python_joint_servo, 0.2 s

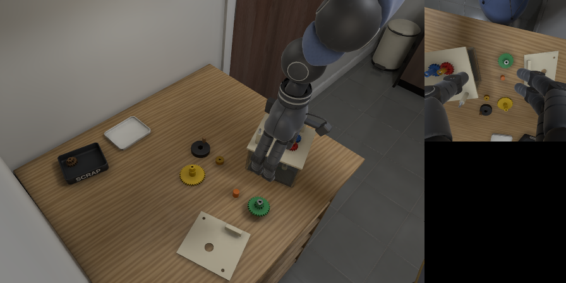R joints 129 26 -107 128 -69 27 100, 552 -34 188, 0 0 -100, -3 100 0, 87, tips 0 -61 177, 15 49 178, -15 49 178. Torso joints 592. Base. Camera 386 428 754, 41 -53 -74, -77 -63 3
arm.servo_j([2.251, 0.451, -1.870, 2.231, -1.209, 0.480, 1.742])
arm.gripper.move(0.087)
arm.move_thumb(0.000, -0.061, 0.177)
arm.move_index(0.015, 0.049, 0.178)
arm.move_middle(-0.015, 0.049, 0.178)
torso.move(0.592)
base.move(0.000, 0.000, 0.000)

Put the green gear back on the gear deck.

arm.servo_j([2.183, 0.400, -1.862, 2.231, -1.189, 0.410, 2.066])
arm.gripper.move(0.073)
arm.move_thumb(0.000, -0.051, 0.177)
arm.move_index(0.015, 0.044, 0.178)
arm.move_middle(-0.015, 0.044, 0.178)
